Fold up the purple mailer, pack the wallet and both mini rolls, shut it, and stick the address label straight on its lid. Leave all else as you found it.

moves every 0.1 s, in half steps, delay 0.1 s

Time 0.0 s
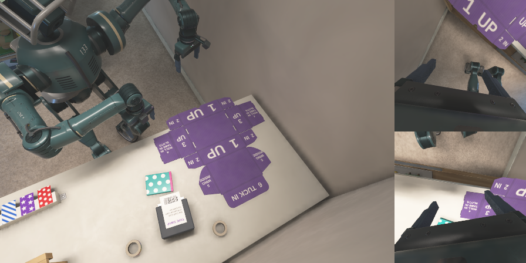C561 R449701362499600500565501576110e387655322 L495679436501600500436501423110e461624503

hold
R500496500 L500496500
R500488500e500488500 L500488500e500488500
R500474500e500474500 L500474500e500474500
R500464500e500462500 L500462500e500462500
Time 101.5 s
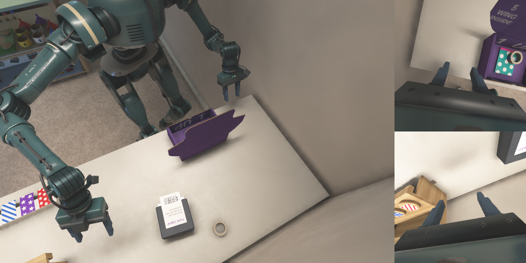C561 R433676257510587452598500521076e372629334 L547696403520592465413500451050e526685485

hold
hold
B500499502
B499496512
B499492527
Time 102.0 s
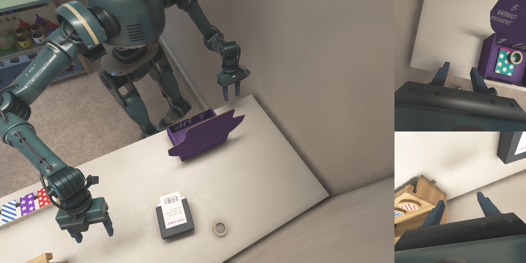C561 R433676257510587451598500521076e372629334 L547696403520591465413500451050e526685485

B498487544
B498482558
B498479566
B498479568
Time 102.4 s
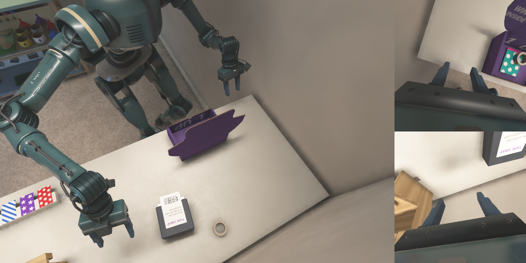C561 R453676255516587453595500532076e383629324 L549696413524592468419500441050e518685492

B498480567
B498482560
B498485549
B499490533
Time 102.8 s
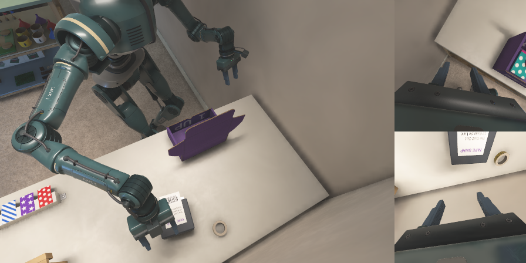C561 R485676256525587457587500550076e403629310 L548696430530591473432500426050e503685502

B500496515
hold
hold
hold
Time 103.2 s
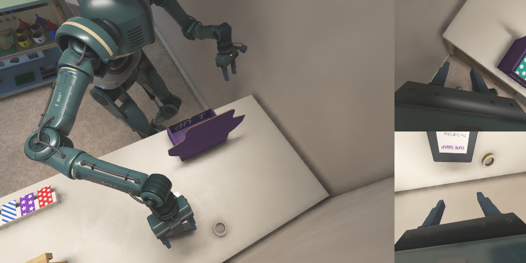C561 R495676258527587459583500555076e410629307 L548696435531591475437500422050e498685504

hold
hold
R500502500 L500502500
R500514500e500514500 L500514500e500514500
R500530500e500532500 L500532500e500532500
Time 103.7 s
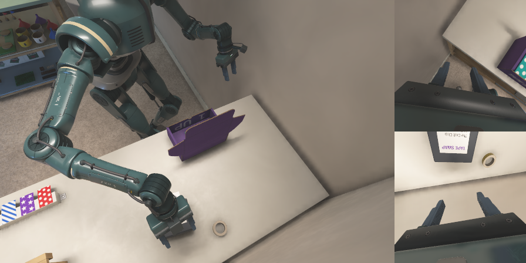C561 R495676258527587459583500555076e410629307 L548696435531591475437500422050e498685504

R500546500e500544500 L500546500e498544500
R500554500e500546500 L500552500e496546502
R500550500e500544500 L500550500e496544502
R500544500e500542500 L500544500e500542502
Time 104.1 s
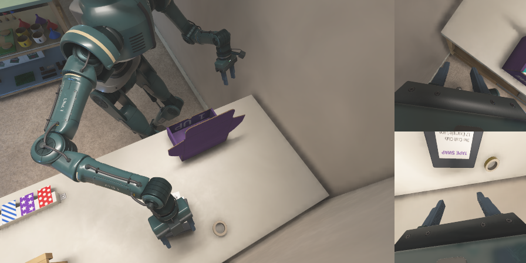C561 R495685258527587459583500555076e410637307 L548705435531592475437500422050e497693504

R500538500e500540500 L500538500e502540500
R500528500e500538500 L500528500e506538498
Re500524500 L500514500e506524496
hold
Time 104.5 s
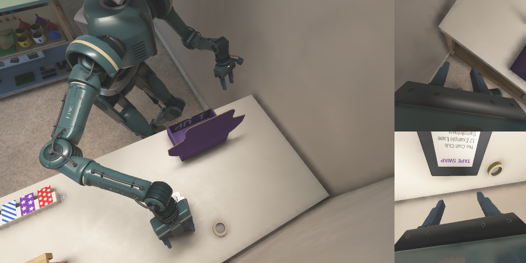C561 R495694258527587459583500555076e410646307 L548714435531592475437500422050e497702504

hold
hold
R500504500
E498500
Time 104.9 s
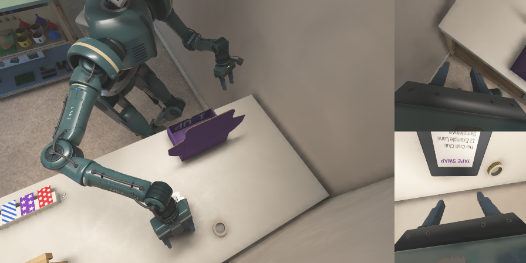C561 R495693258527587458583500555076e410647307 L548714435531591475437500422050e498703504

E482503
E453507
E419513
E391517
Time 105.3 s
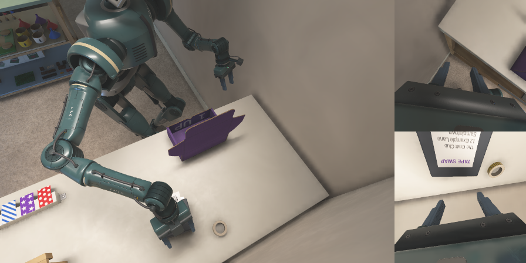C561 R495694258527587459583500555076e410647307 L548714435531592475437500422050e498703504

E376520
E379519
E397516
E431511
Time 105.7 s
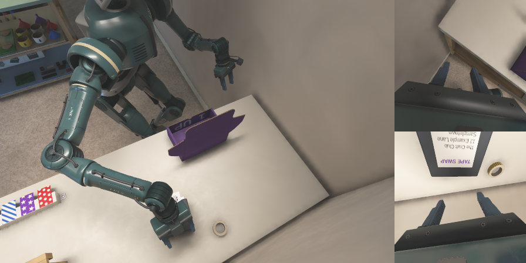C561 R495694258527587459583500555076e410647307 L548714435531592475437500422050e498703504

hold
hold
hold
hold
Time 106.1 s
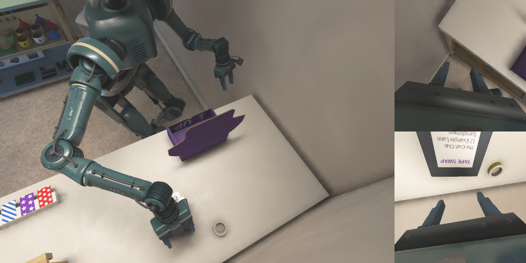C561 R495694258527587459583500555076e410647307 L548714435531592475437500422050e498703504

hold
hold
R539522511503502503500
R578544525507506504500
R599556533509506505500
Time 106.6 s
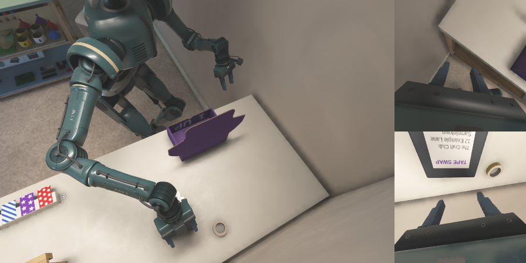C561 R500697259526588460584500554076e413648307 L548714435532591475437500422050e498703504

R595554529507506504500
R592552529507506504500
R591552531507506504500
R576542526504504504500
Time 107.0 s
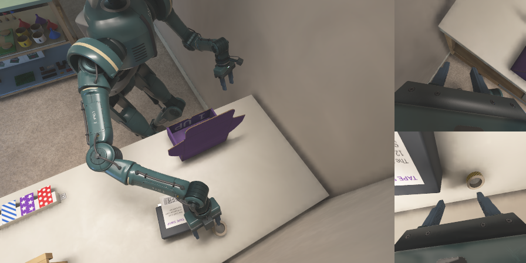C561 R520708265521591464587500550076e436657311 L548714435531592475437500422050e498703504

R553528516503502503500
R527514509
hold
R500500500
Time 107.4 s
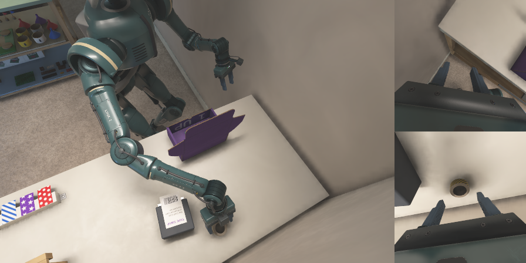C561 R530714268519592466587500549076e451659317 L548714435531592475437500422050e498703504

hold
R501504499500502500500
R507530495
R511554494
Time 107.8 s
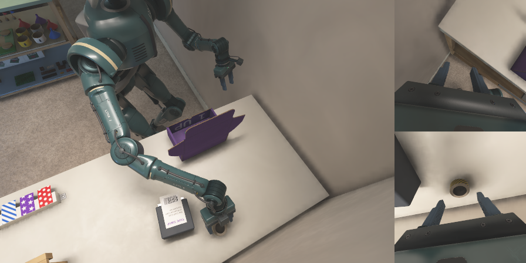C561 R530715268519592466588500548076e451659317 L548714435531591475437500422050e498703504

R508558497
R503542500500500500495
R500522500
R500510500500500500495
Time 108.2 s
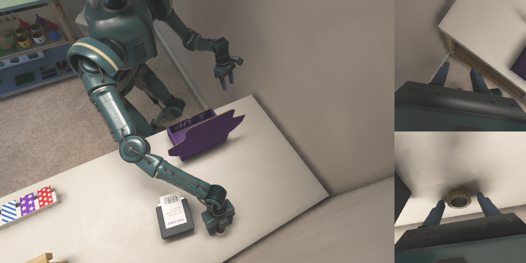C561 R531725267518592466588500548072e456663321 L548714435531592475437500422050e498703504

R500504500500500500495
R500504500
R500502500500500500495
hold
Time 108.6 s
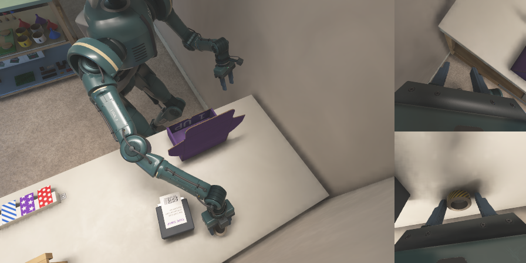C561 R531726267519592466588500548062e456663322 L548714435531592475437500422050e498703504

R500500500500500500495
hold
R500500500500500500495
hold
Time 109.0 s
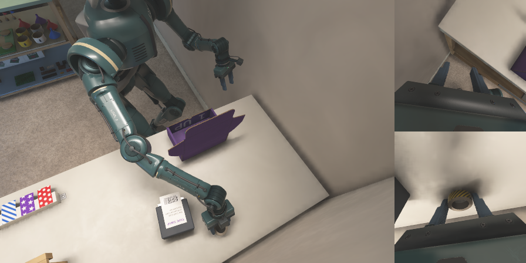C561 R531726267519592466588500548053e456663322 L548714435531592475437500422050e498703504

R500500500500500500495
hold
R500500500500500500495
R500500500500500500504
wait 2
R500456500
R499412501e475462474
R496390504
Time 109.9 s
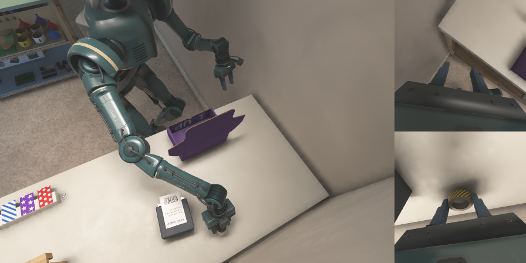C561 R531720267519592466588500548053e455662321 L548714435531592475437500422050e498703504

R493394510
R494396513
R493398510
R495416509
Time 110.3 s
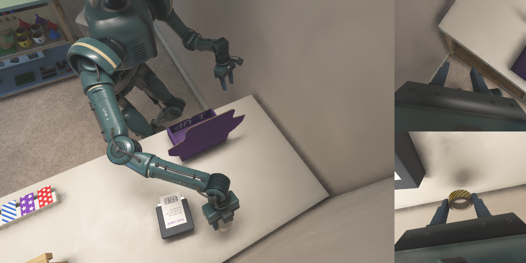C561 R530698270519592466588500548053e450654316 L548714435531592475437500422050e498703504

R496440507
R499468504
hold
hold
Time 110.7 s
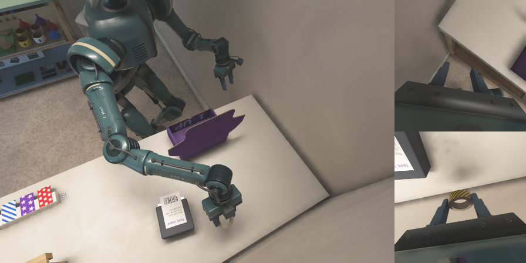C561 R529687271519592466588500548053e450649314 L548714435531592475437500422050e498703504

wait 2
B499500499
B494501490
B485503474
B474505456
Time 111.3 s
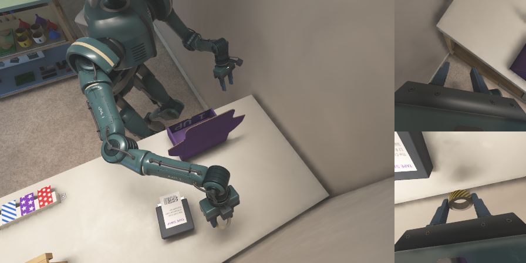C561 R525687270518592466589500546053e448649315 L547714433531592474435500424050e498703504

B466507443
B462508437
B462508437
B466507444
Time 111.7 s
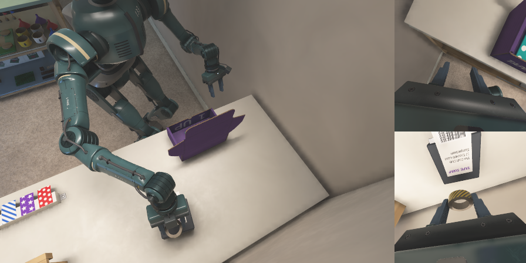C561 R482687263512592463595500531053e417649320 L531714421526592469424500435050e495703499

B474505457
B486503476
hold
hold
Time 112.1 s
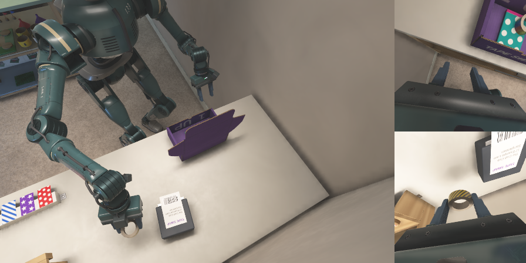C561 R454687263508592462598500520053e391649328 L520714415523591467417500444050e492703495

hold
hold
hold
hold
R491502547502498501500 L508494497
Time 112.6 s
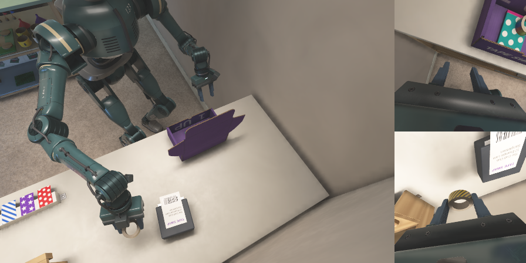C561 R455687263508592462598500521053e392649328 L520714415523591467417500444050e492703495

R484504594502496501500 L517488492500502500500
R482504618502494501500 L520484490
R490506624504492502500 L520484490500502500500
R503508623505492503500 L520486490500502500500
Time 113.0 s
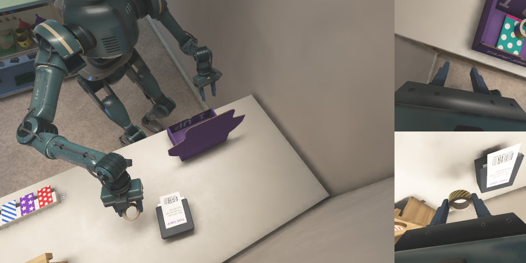C561 R453687279509592462597500523053e381652327 L523712413522592467417500445050e494701493

R517508623505494503500e493504501 L522486491500502500500
R528508619505494503500 L521486492500502500500
R535508618504492502500 L521486492500502500500
R536510619504492502500 L522486491498502499500
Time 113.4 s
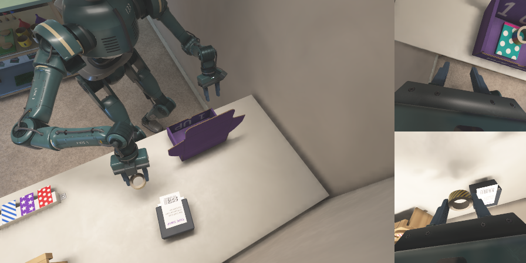C561 R456689304510593465596501528053e378653328 L528709412522592466416500446050e497699491

R536510619504494502500 L522486491498502499500
R535508618504494500500 L520484490500502500500
R536508616504492500500e558502508 L520484490500502500500
R544510612504492502500e570478507 L520486492500502500500
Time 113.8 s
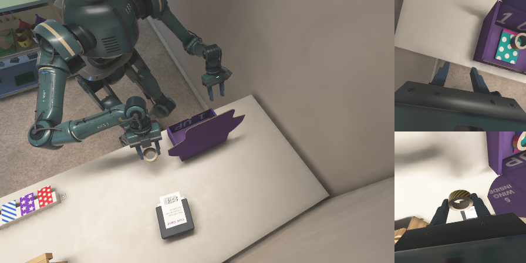C561 R464691330511594468594500533053e388658329 L532706410521591466415500447050e500696488

R556508606504492502500e583466511 L521486492500502500500
R571510593505492503500e594472522 L522486491500502500500
R586510581505490503500e600490536 L520484490
R601512572504490500500e602496546 L520486490500502500500
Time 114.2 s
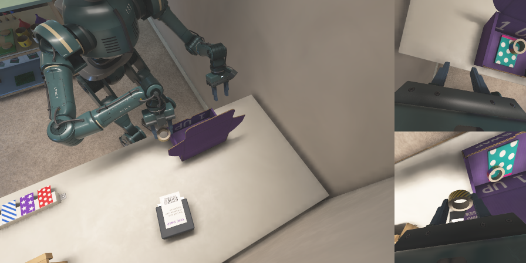C561 R475693352511595471592501539053e405653332 L537703408521592466414500448050e503693485

R605512568504490500500e598502555 L520486490500504500500
R601516561504490500500e592506563 L521486492
R597524562504490500500e585508569 L521484492
R577558548e558518556 L522486491498502499500
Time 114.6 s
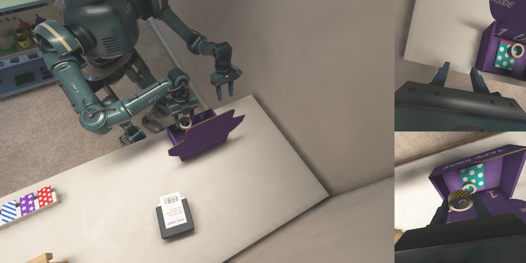C561 R497696366512596476589501545053e426653343 L541700406520592465413500450050e505690483

R551588528501496498500 L520486490
R523590511 L517488492500502500500
R507572503 L512490494
R500558500 L506496496
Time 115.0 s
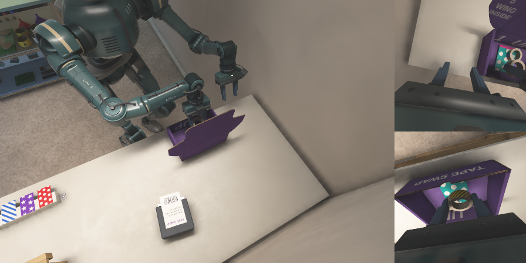C561 R509711374512596477588500548053e435658353 L545697404520591464413500451050e507687480

R499550497e494534508
R499536497
R500522500
R500510500
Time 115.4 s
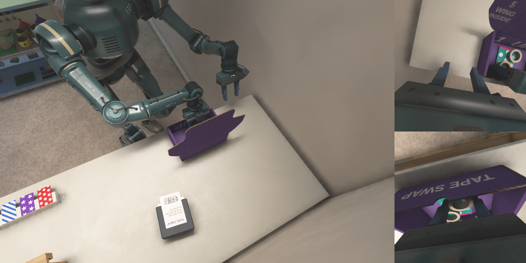C561 R509721374513596477588500548053e434665355 L546696403520591464413500451050e507686480

hold
hold
R498502499502500501500
R500502500502500501513
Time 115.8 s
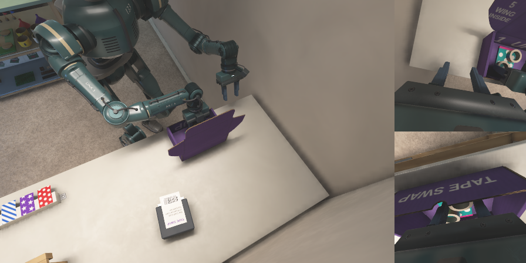C561 R509722374513596477588500548053e434665355 L546696403520591464413500451050e507686480

hold
R500500500
hold
R500494500
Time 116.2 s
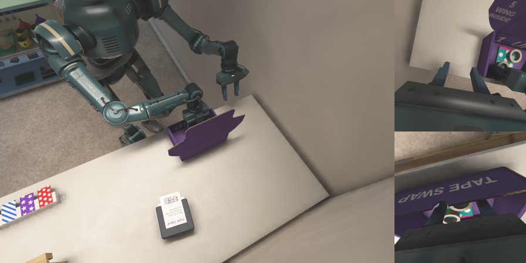C561 R509723374513597478588500548066e434665355 L546696403520591464413500451050e507686480

R500454500
R501408498
R494384493498496499503
R484390483495492496496e489446468
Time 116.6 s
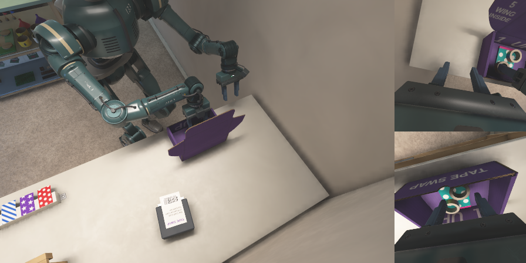C561 R509710373513597478588499548067e435662354 L546696403520591464413500451050e507686480

R462418458492482489500e452460442
R440448431488472483486e413476421
R426474418485466480500
R424480417483466479493
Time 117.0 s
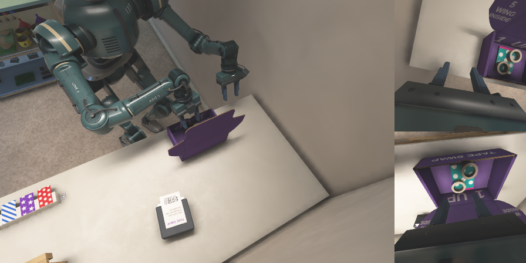C561 R499694363526593474579495562054e425653342 L546696403520591464413500451050e507686480

R423482419483464479500
R422480417483464479494 L499500497500500500494
R420480416483464479500 L486508460497500496500
R421480418483464479493 L471516416492500494489
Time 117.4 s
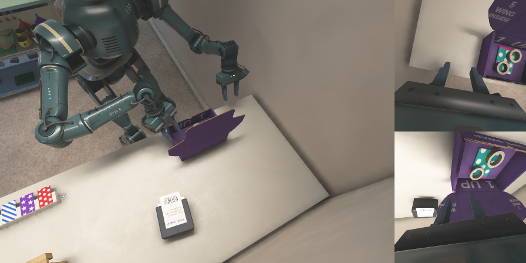C561 R483690346548584473558493581041e395653329 L546696402520591464413500451044e507686480

R423480419483464479500e338468505 L461522391487500494500
R423480419483466479496e339460521 L461522391487500494500
R436482434486472482500 L468518409489500495497
R452486451489478486500 L476512433494500495500
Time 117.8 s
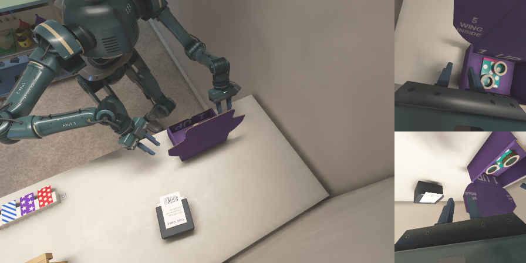C561 R466685329566572478535497594030e360647329 L538701381524587457413500452034e502687468

R475494473494488493500 L489506464
R492498489 L497502488498500499500
R501500498500500500500
R500500500
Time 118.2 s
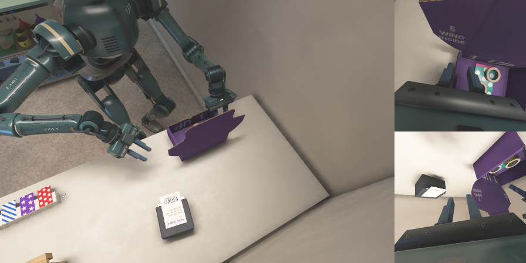C561 R462684325571568480528499596030e348644333 L536702374525586456413500451034e500686463

hold
R503500499 L500502500
R533502487498494499500 L504526502
R566502474496488498500 L508552502500500500488
R573504468498488499500 L508562502
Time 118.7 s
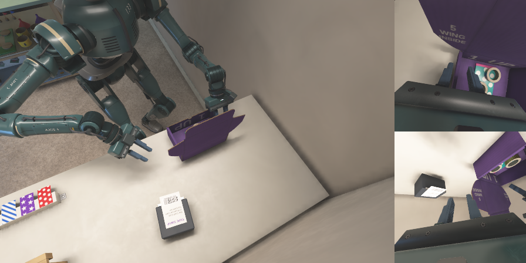C561 R464684324571567481526499596030e350644332 L536704374525586455413500452034e499687463

R560504471500490500503 L504552502500500500473
R541502484 L500530500
R531500499498498499503 L498514499
R524498509
